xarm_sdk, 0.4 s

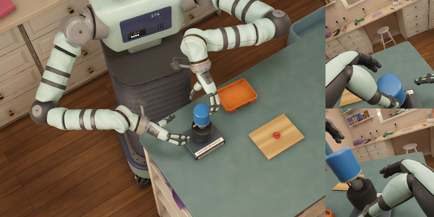R 463 -17 133, -15 89 -42, 99 17 0, 81, tips 13 -10 103, 18 89 104, 3 90 105. L 467 60 240, 17 -34 -93, -89 -45 0, 70, tips 13 2 104, 18 -81 105, 3 -80 105. Camera 1239 -251 1565, -51 12 -85, 34 94 -7
right.set_servo_cartesian([462.6, -16.6, 132.6, -179.9, -65.1, 99.5])
right.set_gripper_position(850)
right.move_thumb(12.6, -10.4, 103.3)
right.move_index(17.8, 89.0, 104.3)
right.move_middle(3.4, 89.6, 105.3)
left.set_servo_cartesian([467.4, 60.1, 239.7, 179.9, -22.0, -63.4])
left.set_gripper_position(735)
left.move_thumb(12.7, 1.7, 104.5)
left.move_index(17.7, -80.7, 105.2)
left.move_middle(3.5, -80.5, 105.2)

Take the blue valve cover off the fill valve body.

right.set_servo_cartesian([475.6, 37.1, 107.5, -179.9, -65.0, 99.4])
left.set_servo_cartesian([471.3, 60.9, 205.3, 180.1, -22.1, -63.4])
left.set_gripper_position(671)
left.move_thumb(12.7, -2.3, 104.5)
left.move_index(17.7, -76.2, 105.2)
left.move_middle(3.5, -76.5, 105.2)
